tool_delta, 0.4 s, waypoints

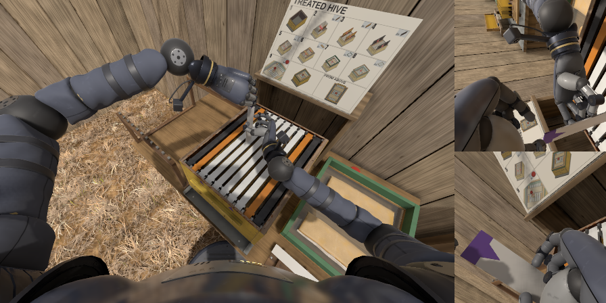R 81 415 446, -74 8 67, 67 0 74, 22, tips 17 21 107, 17 71 108, 6 45 65, -10 42 58, -22 41 53. L 60 310 417, 51 64 57, -75 0 66, 14, tips 15 -27 124, 15 -68 126, 6 -44 74, -10 -40 66, -22 -39 60. Base. Head 0 54. Camera 807, 0 81 58, 100 0 0

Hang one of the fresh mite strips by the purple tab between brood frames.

R500500500500500500485t500503499i501495498m500500500r500500500l500500500 L500502540502500498493t500496500i500504500m500500500r500499499l501500499 B500500500
